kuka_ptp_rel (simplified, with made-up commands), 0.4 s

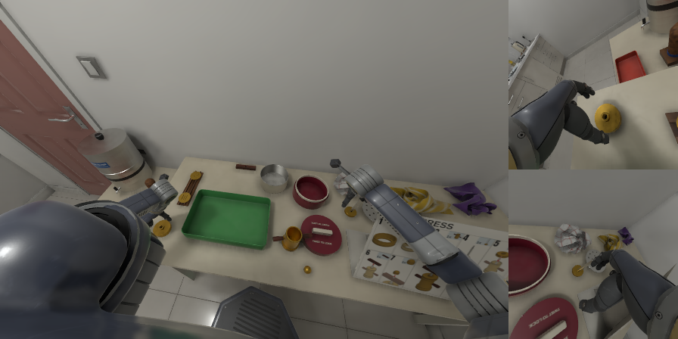R joints 37 59 -82 88 22 -92 83, 561 -207 194, -1 0 -100, 79 -62 -1, 75, tips 15 2 124, 24 92 125, 7 92 125, -10 40 66, -22 40 59. L joints 99 63 -118 93 31 -92 135, 250 524 78, 0 0 -100, 53 -85 0, 88, tips 15 5 125, 24 -98 126, 6 -99 125, -10 -40 66, -21 -39 59. Torso joints 702. Base. Head 20 49. Camera 106 28 761, 62 23 -75, 35 -94 0

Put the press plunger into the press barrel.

R: PTP_REL {A1 -5.78, A2 4.91, A3 7.24, A4 -17.19, A5 1.49, A6 -0.26, A7 2.55}
R: GRIP(75.4)
L: PTP_REL {A1 0.06, A2 0.02, A3 -0.03, A4 0.04, A5 -0.01, A6 0.03, A7 0.00}
L: GRIP(88.9)
